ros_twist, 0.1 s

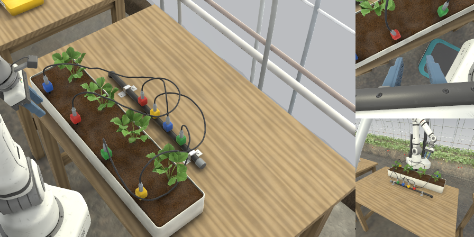R 310 60 270, 22 -35 -91, -85 -52 0, 40. Base. Camera -438 -504 1252, 62 15 -77, 24 -97 1

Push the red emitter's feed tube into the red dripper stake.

twist: {linear: {x: -0.050, y: -0.007, z: 0.051}, angular: {x: 0.09, y: -0.03, z: -0.03}}
gripper: {position: 0.040}
cmd_vel: {linear: {x: 0.000, y: 0.000}, angular: {z: 0.00}}
